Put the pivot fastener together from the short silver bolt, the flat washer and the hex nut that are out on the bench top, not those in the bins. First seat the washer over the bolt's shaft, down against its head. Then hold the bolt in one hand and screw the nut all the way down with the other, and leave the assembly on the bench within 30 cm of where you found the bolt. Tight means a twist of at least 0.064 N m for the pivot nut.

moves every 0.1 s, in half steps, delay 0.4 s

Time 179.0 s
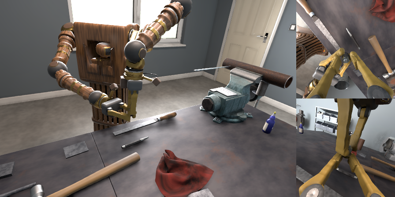C527 R491591387577498436436498423015e390574468 L490586389496600496544498410027e532491448

L501496504506340507500
L501498504506340507500e425494482
L501498504506342507500
L501498504506342507500
L501496504506342507500
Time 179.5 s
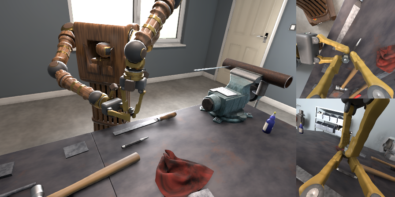C527 R491591387577498436436498423015e390574468 L490586389496600496599503486027e524485449

L501496504504342507500
L501498504506342507500e423512481
L501498502506342507500
L501498502506348507500
L501498502503388505500
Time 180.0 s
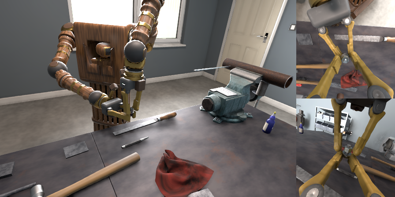C527 R491591387577498436436498423015e390574468 L490586389496600496559506581027e511480450

hold
hold
hold
hold
hold
